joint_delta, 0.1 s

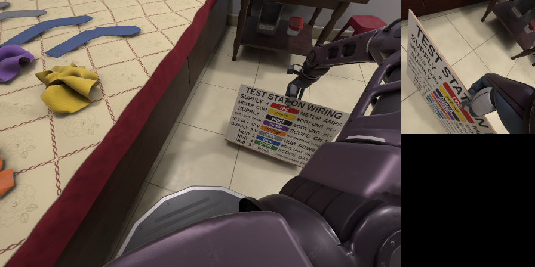R joints -55 119 3 69 133 -44 11, 406 -519 304, -42 26 -87, 74 -46 -50, 0, tips 14 34 104, 17 44 104, 7 43 106, -10 40 101, -23 42 91. Torso joints 84. Base. Head -21 58. Camera 115 -28 791, 50 -19 -85, -36 -93 0

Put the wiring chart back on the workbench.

R491497510495497498500500t500529483i499486493m498490494r500499500l500500500 T510
